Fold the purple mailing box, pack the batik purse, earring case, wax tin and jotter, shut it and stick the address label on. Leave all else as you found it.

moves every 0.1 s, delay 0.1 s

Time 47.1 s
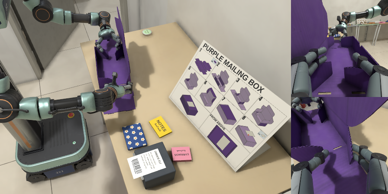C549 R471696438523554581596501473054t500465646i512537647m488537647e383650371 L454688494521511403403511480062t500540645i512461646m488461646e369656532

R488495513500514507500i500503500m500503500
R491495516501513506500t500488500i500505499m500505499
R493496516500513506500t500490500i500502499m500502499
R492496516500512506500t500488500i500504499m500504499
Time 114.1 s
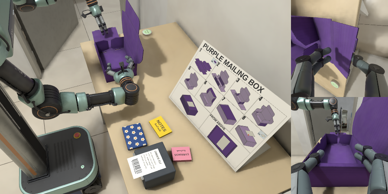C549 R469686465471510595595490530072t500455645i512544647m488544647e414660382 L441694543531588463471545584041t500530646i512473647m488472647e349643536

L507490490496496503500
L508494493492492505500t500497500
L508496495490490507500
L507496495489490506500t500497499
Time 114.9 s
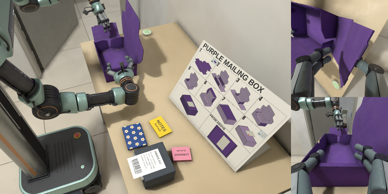C549 R469686465471511595595490530073t500454646i512544647m488544647e414660382 L446687533533579449457561567039t500529645i512473647m488472647e353644535

L509500478
Rt500501500m500500501 L508503479
L507506481
L505505487t500499500
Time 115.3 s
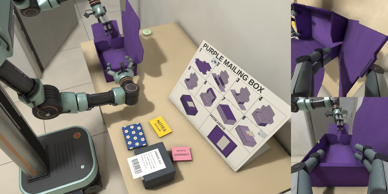C549 R469686465471510595595490530073t500454646i512544647m488545647e414660382 L448688526533579449457561567039t500528645i512473647m488472647e355648530

Rm500499500 L499495507
Rt500501500 L491484530
L485483547
L484489550498497502500t500503500i500496500m500496500
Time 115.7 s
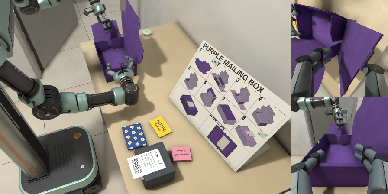C549 R469686465471510595595490530073t500454646i512544647m488545647e414660382 L445683535533579449457561567039t500529645i512473647m488472647e352642537

L489497534492484512500t500513500i500487500m500488500
Rt500501500m500498500 L495502516486470522500t500516500i500487500m500488500
Rm500498499 L498505504483462528500t500510500
L499506503482461529500t500503500
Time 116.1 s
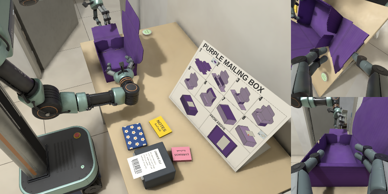C549 R469686465471510595595490530072t500455646i512544647m488544647e414660382 L442683544531579447424555536065t500543646i512461647m488461647e352639541

L499506504482460530500
Rt500501500 L499505504482460530500t500499500
L498505504482460530500m500499500
L498505503482461530500t500504500i500496500m500495500
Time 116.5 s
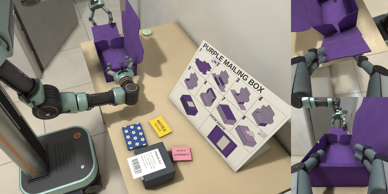C549 R469685465471510595595490530070t500457645i512544647m488544646e414660382 L441685545529577443404522480071t500547646i512459647m488459647e354639541

L500507504482456535500t500502500i500493500m500492500
Rt500492500m500500501 L505509504481449543500m500486500
R505503503500500501500t500491501i500495500m500495501 L505504504502503498500t500489501m500480499
Rt500486501 L505504505504504496500t500486502m500476500
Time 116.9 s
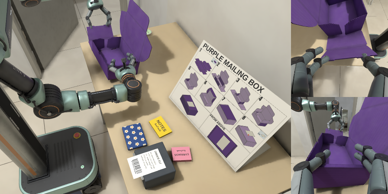C549 R473678465467514593594496534056t500468645i512542647m488541647e419658383 L438684544527573437408501462084t500560643i512453647m488465647e356639540

Rt500484501m500496500 Lt500482502m500472499
Rt500490500 Lt500486501m500482497
R497496497504502496500t500500499i500499500 Lt500494500m500497499
Rt500504500 L496497497t500499500m500503500
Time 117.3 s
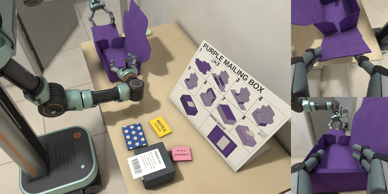C549 R472682466469511595595493532065t500456645i512539647m488539647e417659383 L440685545528574439405513473079t500543645i512453647m488441645e354639541

Rt500505500 Lt500501500m500507501
Rt500504500 Lt500502500m500508501
L501501500500499501500t500499500i500503500m500505501
Rt500502500 L500500500501503498500t500492500i500508500m500510502
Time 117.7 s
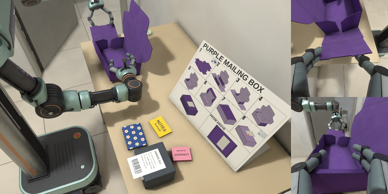C549 R472682466470510595595492531062t500460645i512539647m488539647e416659383 L440685545528575440405512471081t500546646i512453647m488445646e354639541

L498500500503507495500t500485499i500513500m500515502
L498499501504509493500t500486498m500515501
L498499501504510492500t500495500i500503500m500513500
Rt500499500 L498499501503510491500t500504500i500497500m500505499
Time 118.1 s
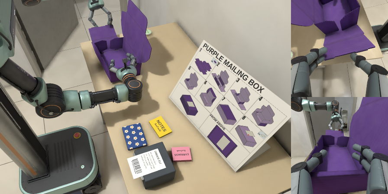C549 R472682466470510595595492531060t500461645i512539647m488539647e416659383 L440685546528575440404523483054t500533645i512464647m488459647e354639541

L496500506503509492500t500510501i500494500m500499500
L490502519503508494500t500514501i500489500m500491500
L487502527503505496500
L490501519501503497500t500506500
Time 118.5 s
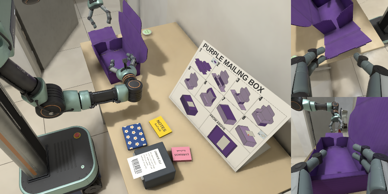C549 R472682466470510595595492531061t500461645i512539647m488539647e416659383 L437686553528575440405532495075t500547646i512455647m488455647e354636543

L496500506
hold
hold
hold
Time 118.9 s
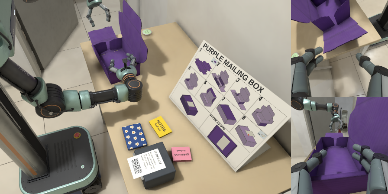C549 R472682465470510595595492531061t500461645i512539647m488539647e416659383 L436686554529574439406533496079t500549646i512453647m488453647e354636544

hold
L499499498
hold
L499498497
hold
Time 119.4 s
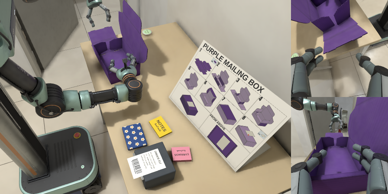C549 R472682466470510595595492531061t500461645i512539647m488539647e416659383 L436686554529574439406533496079t500549646i512453647m488453647e354636544

hold
R500500498t500499500m500501500 L499499500500498502500t500498500i500501500m500501500
R500500495501499499500t500494500i500505500m500505500 L498499500496489509500t500494500i500505500m500505500
R501500492501497499500 L497499500491479517500
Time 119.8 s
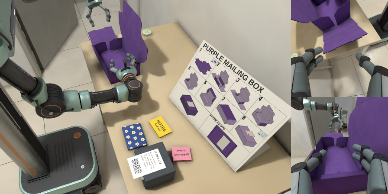C549 R472682465469510595594491532067t500458645i512541647m488541647e417659383 L435686554529574439404525485073t500545646i512455647m488455647e354636544

R501501491501496498500m500504500 L497499500488473522500t500497500i500505500m500505500
R501501491501496498500 L497498500488472523500t500501500i500501500m500501500
R501501492501496498500 L497498500488472522500t500493500i500505500m500505500
R500501491501496498500 L496499500488472522500t500498500i500501500m500501500
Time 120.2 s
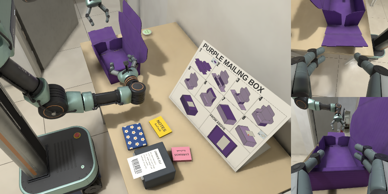C549 R472683462465510593592489536072t500455645i512544647m488544647e420658381 L434686555529573438413494452068t500543646i512458647m488458647e353635544

R500501491502496498500 L496499500488472523500t500493499i500506499m500506499
R501501491502496499500 L498498499488473522500t500502500i500499500m500499500
R501502495501497499500 L502499496487472521500i500499500
R499503498 L505499493486471519500
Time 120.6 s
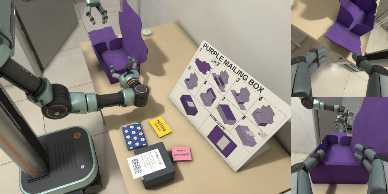C549 R473684459460509591590486541072t500455645i512544647m488544647e424657381 L435686554532571437450456425065t500541646i512460646m488459647e352635545

R498504500 L507500490485470519500m500499500
R498504500 L507499490485470518500
R499504500 L508499490485470518500
R499506501 L508499490484470518500
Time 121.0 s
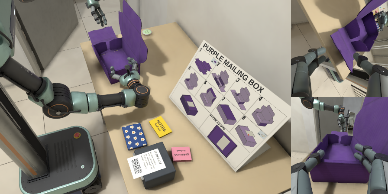C549 R472685459460509591590486541071t500455645i512544647m488544647e424657381 L437686551539567437492435425066t500542646i512460646m488459647e349636544

R498507501t500499500 L509500491484470518500
R498509501 L509501491485472517500
R498509501500503499500 L507503493490482511500
R498510501500506499500 L505505494495493504500
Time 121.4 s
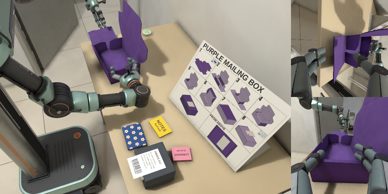C549 R473685459460509591590488541072t500455645i512544647m488544647e425656382 L441686547547565440532424443066t500542646i512460646m488459647e346637542

R497510501500508498500t500499501 L505506496497499500500
R497511502501508498500 L506505494498500499500
L509500484497500498500
L511492472496500498500
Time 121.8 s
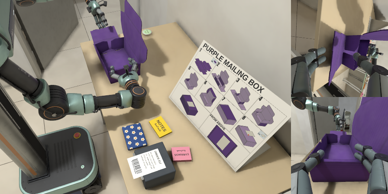C549 R473685460467509594593488534072t500455645i512544647m488544647e420658380 L443688544548562438532422447066t500542646i512460646m488459647e348640540

L511479472
L509468476
L510462476
L511462470
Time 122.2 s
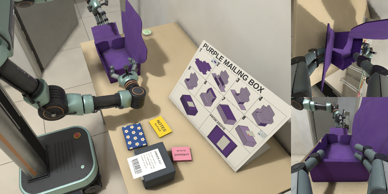C549 R473685460467509594593488534072t500455646i512544647m488544647e420658380 L447677533549561437531421448066t500542646i512460646m488458647e346639540

Rm500501499 L514466464
L516473460499499499500t500496500i500504500m500501500
L516486459497496496500t500495500i500505500m500501500
L514497460495493493500t500495500i500505500m500501500
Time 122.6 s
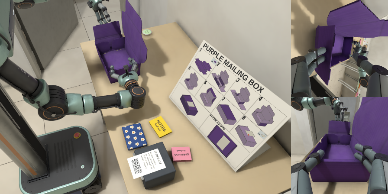C549 R473685460467509594593488534072t500455646i512544647m488544646e420658380 L453666517551559437531419450063t500539646i512462646m488457647e347643536

L512503464498495495500t500497499i500502500m500503500
L512505468503498499500t500494499i500505500m500507500
Rm500501500 L512510469508500503500t500493499i500505500m500508500
L512517471511500504500t500493499i500506499m500509499
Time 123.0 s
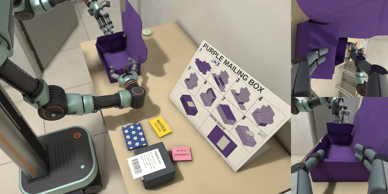C549 R473685460467509594593488534072t500455646i512544647m488544646e420658380 L458668504556559441531420449052t500533645i512467646m488461646e350652523

L511524474513500505500t500503501i500499500m500505500
L509530479515500506500t500505501
L505530487516500507500m500500501
L503527493516500506500m500499501
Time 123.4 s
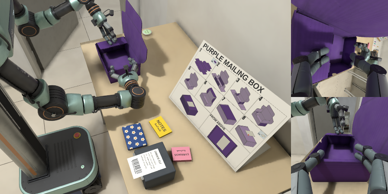C549 R473685460467508594593488534072t500455646i512544647m488545646e420658380 L461680495551574455536434434051t500535646i512467646m488468646e359661502

Rt500498500 L501523498515500506500i500499500m500498501
Rm500500501 L500518500513500505500m500497501
L500504502503500501500
L500489503492500497500m500496500
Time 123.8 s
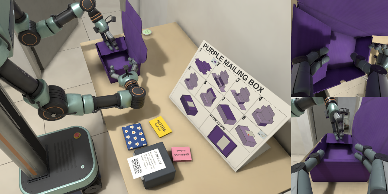C549 R473685460467508594593488534072t500454645i512544647m488544647e420658380 L461686494546582467539447425051t500535646i512466646m488468647e362663491

L499481505486500495500m500496500
L499478506484500494500
L497474510482500494500m500497500
Rm500501499 L494471516482500494500t500504500i500496500m500494500
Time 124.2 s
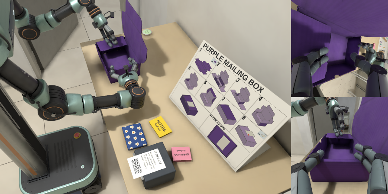C549 R473685460467508594593488534073t500454645i512544647m488544647e420658380 L460675497553568449534428440053t500535646i512466646m488464647e357660507

L491472526487500495500t500513500i500487500m500484500
L488475534492500497500i500487500m500482499
L486477538495500498500m500484499
Rt500499501 L486481538496500499500
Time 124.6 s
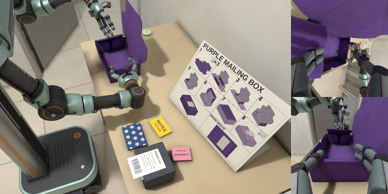C549 R473685460467508594593488534073t500454645i512544647m488544646e420658380 L456666508555561443532421447079t500547646i512454647m488448646e348649529

L488495534500500500500t500508500i500492500m500488499
L490509530504500501500m500494500
Rt500499500 L491518526506500502500m500501501
L493521525506500502500t500504500i500496500
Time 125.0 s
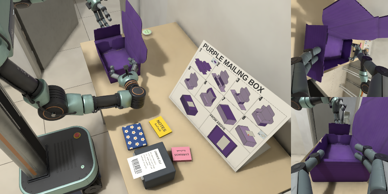C549 R473685460467509594593488534072t500455646i512544647m488544646e420658380 L451668521554563445532424444094t500554646i512447647m488440646e342639539

L500531519500501502500t500511500i500489500m500496501
L506537512495502501500t500513500i500487500m500490500
L507527503494502500500
L504510501
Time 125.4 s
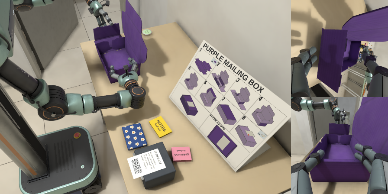C549 R473685460467509594593488534073t500454645i512544647m488544646e420658380 L452680526552562441532422447117t500568646i512434647m488433647e347644535

Lm500499500
hold
L500500500
hold
hold
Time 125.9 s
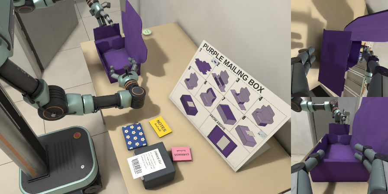C549 R473685460467509594593488534072t500455645i512544647m488544646e420658380 L452680526552562441532422446118t500568646i512433647m488433647e347644534

Rm500500501 L501501501
hold
hold
hold
L504501495496496496500t500504500i500496500m500497500
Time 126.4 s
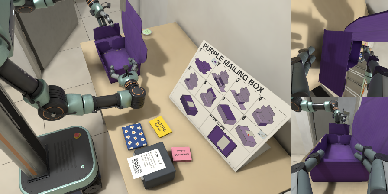C549 R473685460467509594593488534072t500455645i512544647m488544647e420658380 L452681527552562441532422446118t500568646i512433647m488433647e347645534

L508503489492493493500
Rm500500499 L509505486491491491500
L510504487491490491500
L509500490491491492500
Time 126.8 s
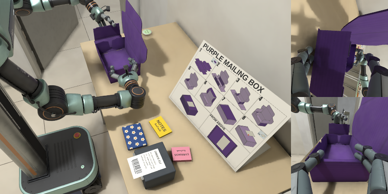C549 R473685460467509594593488534072t500454645i512544647m488544647e420658380 L456682522565549442528413459126t500572646i512429647m488429647e344648530

L509495492491493493500
Rm500501500 L509493493491494494500
L509494492492495494500
L509497489493497495500
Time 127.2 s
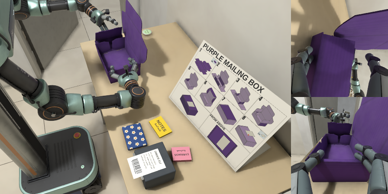C549 R473685460467509594593488534072t500455645i512544647m488544647e420658380 L459679519574536443524407472126t500572646i512429647m488427646e342650526

L508500486495499497500t500496500i500504500
L505505491t500488500i500512500m500502501
L502510497t500488500i500511500
L500515500498500499500t500491499i500511499
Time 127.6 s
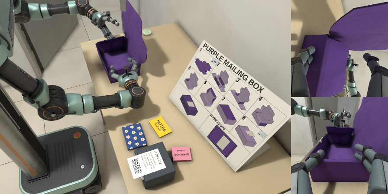C549 R473685460467509594593488534072t500455645i512544647m488545647e420658380 L461680516575532442522405475112t500562646i512439647m488427646e343652523

L500515501t500495500i500511500
L500514501t500496500i500512500
L500513501t500496500i500505500
L500509501t500495500i500505500
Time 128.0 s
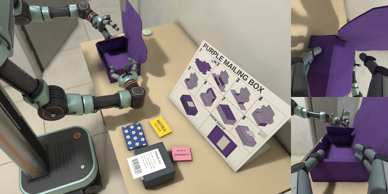C549 R473685460467509594593488534072t500455645i512544647m488545647e420658380 L461686517576531442521405477099t500556646i512452647m488428646e345653521

Lt500495500i500504500
Lt500495500
Rm500499500 Lt500495500
Lt500495500
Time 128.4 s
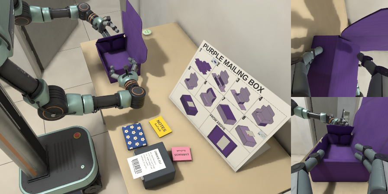C549 R473685460467509594593488534072t500455645i512544647m488545647e420658380 L461687517576531442521405477092t500550646i512453647m488429647e345653521

L501501498500500501500t500496500i500507500
L502502497504499502500t500496500i500512500
L502503496508498502500t500497500i500511500
L502502495511497503500t500497500i500505500
